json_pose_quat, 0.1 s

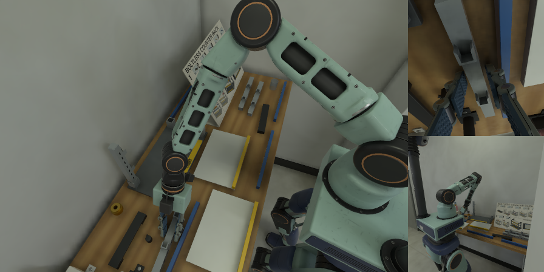R 424 281 825, -9 42 -90, -98 -21 0, 33. Base. Camera 216 395 1564, 33 -53 -79, -87 -50 -3
{"arm": {"position": [0.424, 0.281, 0.825], "rotation": [0.137, -0.760, 0.612, 0.170], "gripper": 0.033}, "base": [0.000, 0.000, 0.000]}

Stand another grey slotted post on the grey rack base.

{"arm": {"position": [0.424, 0.282, 0.826], "gripper": 0.000}}
